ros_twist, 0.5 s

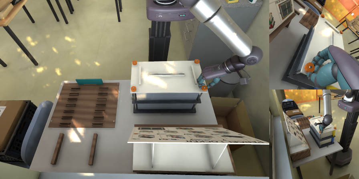R 518 183 252, -2 -1 -100, -12 -99 1, 12, tips 18 32 123, 20 65 126, 6 52 122, -10 43 56, -22 42 51. Base. Camera 999 -123 917, -57 -6 -82, -3 100 -6

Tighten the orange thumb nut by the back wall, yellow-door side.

twist: {linear: {x: -0.001, y: 0.000, z: 0.001}, angular: {x: 0.00, y: 0.00, z: 0.00}}
gripper: {position: 0.000}
thumb: {thumb_x: -0.013, thumb_y: -0.005, thumb_z: 0.005}
index: {index_x: 0.003, index_y: 0.010, index_z: 0.008}
middle: {middle_x: 0.000, middle_y: -0.006, middle_z: -0.005}
ring: {ring_x: 0.000, ring_y: 0.000, ring_z: 0.000}
little: {little_x: 0.000, little_y: 0.000, little_z: 0.000}
cmd_vel: {linear: {x: 0.000, y: 0.000}, angular: {z: 0.000}}
